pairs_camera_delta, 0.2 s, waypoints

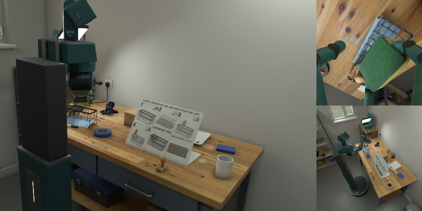R -492 -43 1885, -8 94 34, -42 27 -87, 94, tips 0 -56 153, 48 28 152, -48 28 152. Base. Camera 704, 7 -96 -28

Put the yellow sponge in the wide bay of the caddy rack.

position x=-3 y=+24 z=+4 rotation rx=+1.0 ry=-0.4 rz=+0.0 grip=-15 index index_x=-3 index_y=-2 index_z=+0 middle middle_x=+3 middle_y=-2 middle_z=+0 | base forward=+0 left=+0 turn_left=+0.0
